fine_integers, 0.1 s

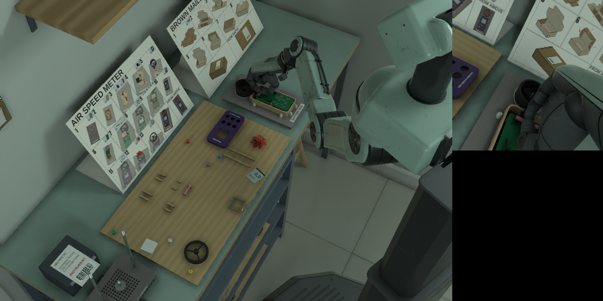R 697 -216 818, -7 13 -99, 95 30 -3, 0, tips 22 46 129, 25 65 130, 8 54 78, -14 51 69. Base. Camera -284 667 2288, 47 -35 -81, -61 -79 -1
69671,-21623,81787,-17795,-24227,-911,0,2209,4595,12852,2490,6486,13021,805,5380,7819,-1360,5082,6938,0,0,0

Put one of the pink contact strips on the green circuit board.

69658,-21617,81575,-17638,-24167,-933,0,2220,4938,12650,2521,6204,12854,804,5384,7812,-1358,5086,6929,15,-1,5
